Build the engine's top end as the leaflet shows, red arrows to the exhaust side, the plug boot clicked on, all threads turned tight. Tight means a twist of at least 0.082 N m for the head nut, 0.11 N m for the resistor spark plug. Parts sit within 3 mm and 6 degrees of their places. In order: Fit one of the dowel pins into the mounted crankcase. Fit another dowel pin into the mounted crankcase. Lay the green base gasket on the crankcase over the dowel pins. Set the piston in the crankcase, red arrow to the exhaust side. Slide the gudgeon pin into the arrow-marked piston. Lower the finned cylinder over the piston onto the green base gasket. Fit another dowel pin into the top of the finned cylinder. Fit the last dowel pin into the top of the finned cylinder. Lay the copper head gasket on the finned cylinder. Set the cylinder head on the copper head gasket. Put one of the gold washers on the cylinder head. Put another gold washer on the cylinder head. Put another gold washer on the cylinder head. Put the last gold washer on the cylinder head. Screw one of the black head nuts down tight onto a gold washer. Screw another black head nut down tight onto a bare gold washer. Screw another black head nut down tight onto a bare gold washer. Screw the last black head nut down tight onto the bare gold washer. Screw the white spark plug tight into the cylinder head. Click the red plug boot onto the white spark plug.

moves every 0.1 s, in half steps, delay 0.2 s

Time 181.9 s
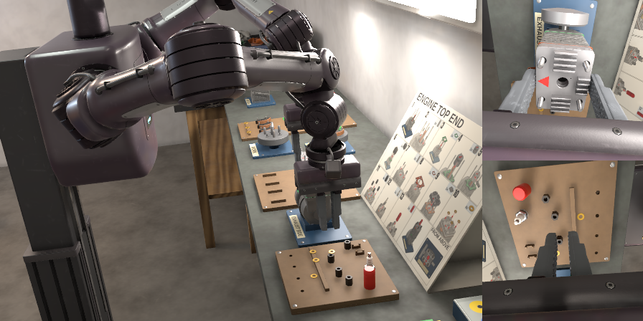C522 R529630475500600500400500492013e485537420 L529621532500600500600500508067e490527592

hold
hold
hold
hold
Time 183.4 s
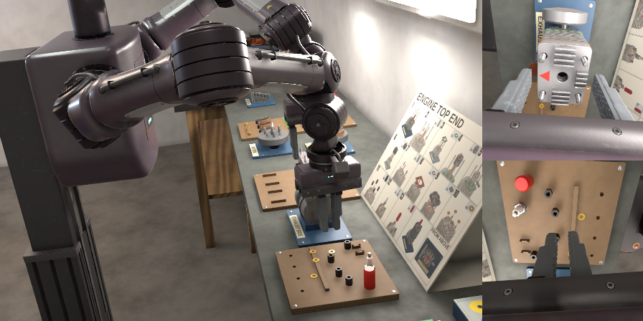C522 R529633477500600500403500474013e487537422 L529616532500600500600500508069e488524592

R505532549500410500500e531496554 L483506593
R505532546500410500500e529506548 L481524597
R504532548500410500500e530522543 L481534595
R504532545502416499500 L482538592
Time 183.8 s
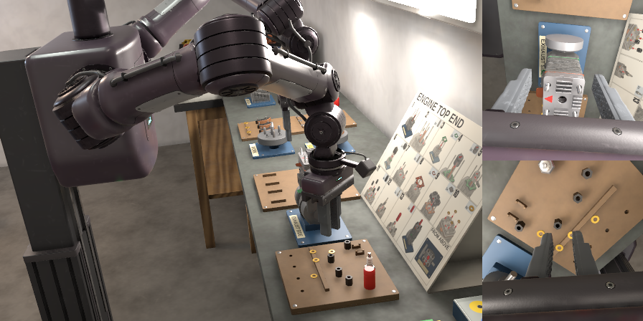C522 R531640487500600499440499420022e493537433 L527611547500600500600500508069e482521605

R502534536502428499500 L481536590
R501536522500454500500 L481536590e470518556
R499536508500480500500 L482536592e466518551
R498522501 L483536591e466526551
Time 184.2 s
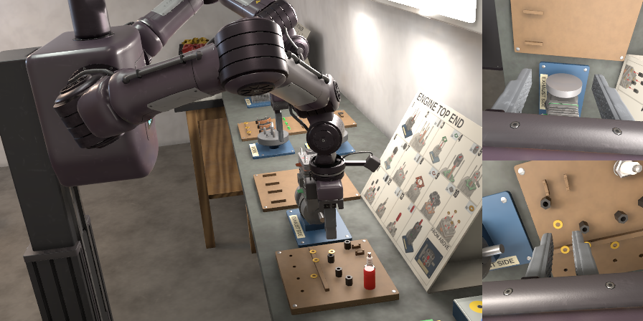C522 R532648497500600500499500400022e499540441 L523619568500600500600500508069e476525621

L483534583e468542554
L485526567e476538541
L490518546
L494508522
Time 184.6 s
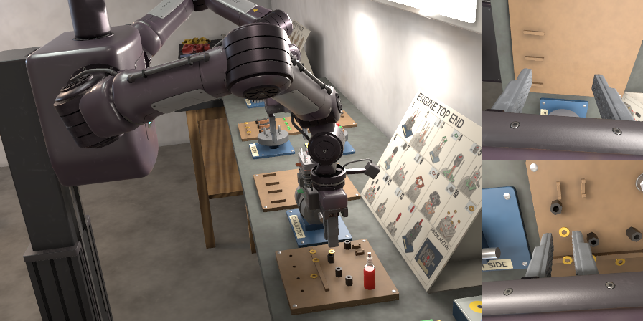C522 R532653498500600500508500400022e501543444 L520628588500600500600500508069e467532634

L498500504
L499498498
hold
hold
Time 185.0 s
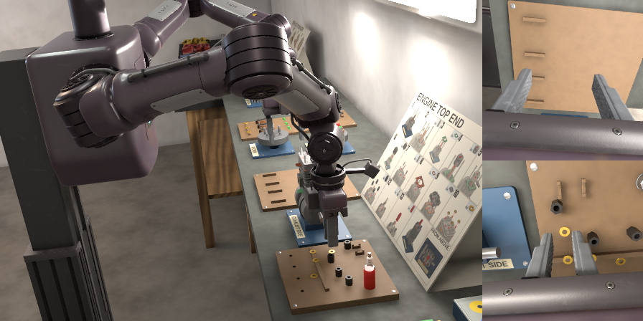C522 R532653498500600500508500400022e501543444 L519630595500600500600500508069e464534638

hold
L498498497
R498500497 L499496496
hold
L498498497
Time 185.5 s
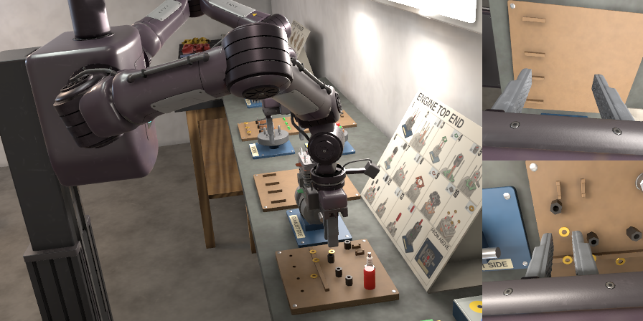C522 R532653498500600500508500400022e501543444 L519630594500600500600500508069e464534638

hold
hold
R496514498
R495528496
R498528497502498499500
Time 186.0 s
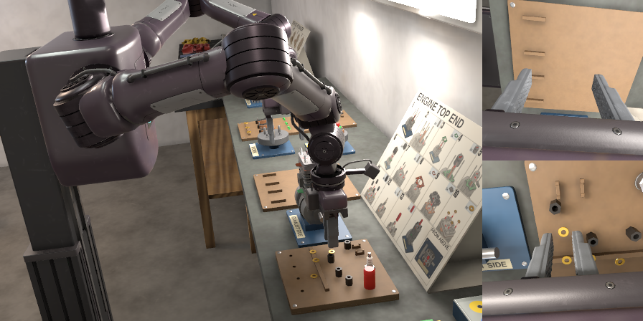C522 R532653498500600500508500400022e500543444 L519630594500600500600500508069e464534638

R499518498
R499508498e504514502
Re503512500
hold
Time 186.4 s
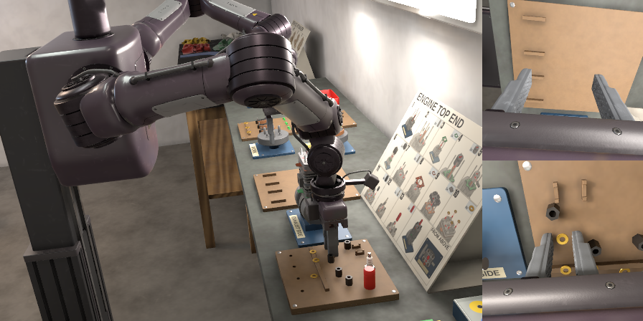C522 R532658498500600500509500400022e501546444 L519630594500600500600500508069e464534638

R499502498500500500488
hold
hold
hold
hold
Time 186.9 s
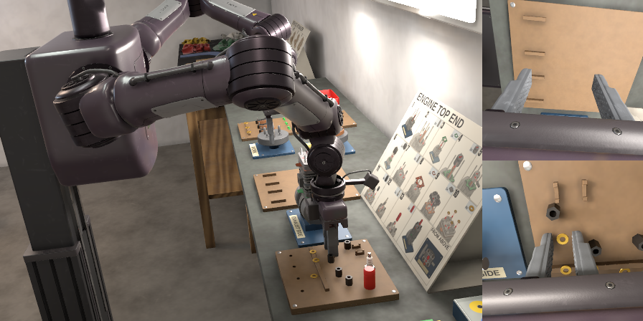C522 R532658498500600500509500400022e501547444 L519630594500600500600500508069e464534638

hold
R496502498500500500496
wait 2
R497478500
R497450502
R494424512
R489410521
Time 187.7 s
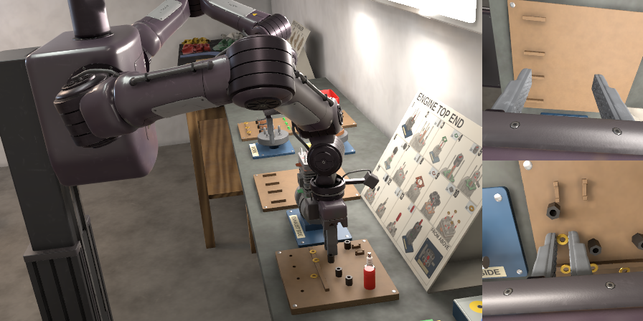C522 R532657498500600500509500400013e501546443 L519630594500600500600500508069e464534638

R488402527
R489400528e487450515
R489402528e485448519
R490402533
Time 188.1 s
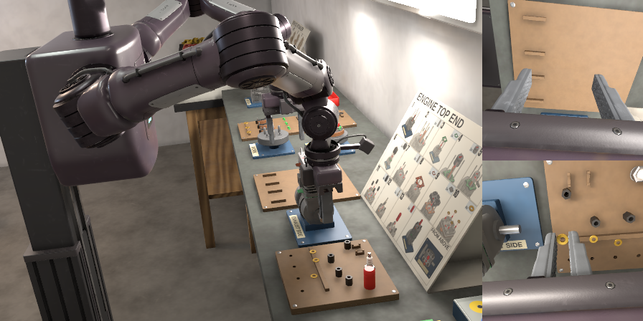C522 R531638502501600500509500400013e498537442 L519630594500600500600500508069e464534638

R485410547
R479424561e488450554
R475442572e490454566
R476462574e498476564
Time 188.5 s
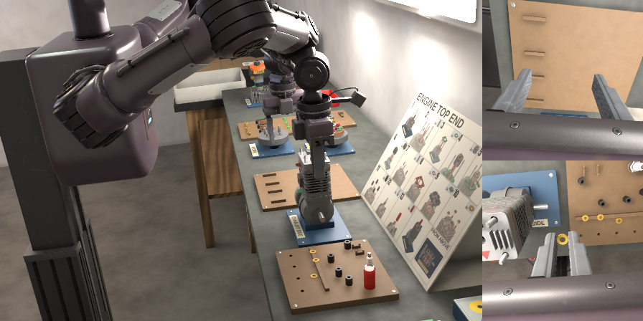C522 R528617511500600500509500400013e495526447 L519630594500600500600500508069e464534638

R483496551
R493524520
R498522501
hold
